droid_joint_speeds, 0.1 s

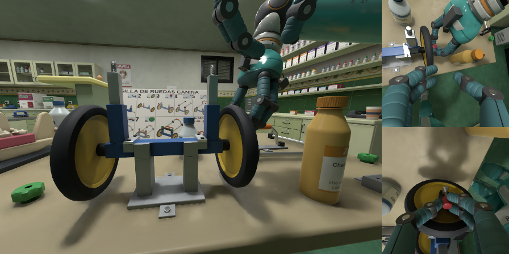R joints 84 64 -50 102 -70 94 46, 438 -152 1043, -14 31 -94, -97 -24 7, 6, tips 0 -12 145, 12 11 146, -12 13 147. L joints 121 34 -61 113 -90 81 10, 348 -128 1157, 33 -39 -86, -22 -92 33, 26, tips 0 22 145, 12 -21 146, -12 -21 146. Torso joints 467. Base. Head -8 9. Camera 199 -13 1075, 98 -14 -15, -14 -99 0

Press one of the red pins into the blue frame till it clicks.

[-0.01, -0.02, -0.01, -0.04, -0.02, 0.00, -0.03, 1.00, 0.000, 0.090, -0.070, 0.000, -0.080, -0.040, 0.000, -0.080, -0.040, 0.00, 0.00, 0.00, 0.00, 0.00, 0.00, 0.00, 0.79, 0.000, 0.000, 0.000, 0.000, 0.000, 0.000, 0.000, 0.000, 0.000, 0.000, 0.000, 0.000, 0.00, 0.00, 0.00]
